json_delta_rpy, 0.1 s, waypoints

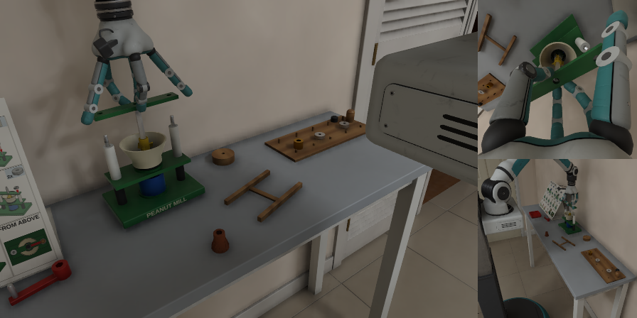R 619 293 1075, -3 -2 -100, 100 8 -3, 25, tips 0 -23 146, 100 -33 140, 12 16 146, -11 15 146, -98 -32 141. Base. Camera -6 458 1288, 74 -46 -49, -55 -83 -4

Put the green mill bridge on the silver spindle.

{"arm": {"position": {"x": -0.1, "y": -0.3, "z": -3.1}, "grip": 0.06, "thumb": {"thumb_x": 0.0, "thumb_y": 21.3, "thumb_z": -12.7}, "index": {"index_x": -0.5, "index_y": 0.4, "index_z": 0.8}, "middle": {"middle_x": -0.3, "middle_y": -15.7, "middle_z": -7.0}, "ring": {"ring_x": 0.0, "ring_y": -16.6, "ring_z": -7.7}, "little": {"little_x": -1.9, "little_y": -0.7, "little_z": -2.0}}, "base": {"forward": 0.2, "left": -0.2, "turn_left": 0.0}}
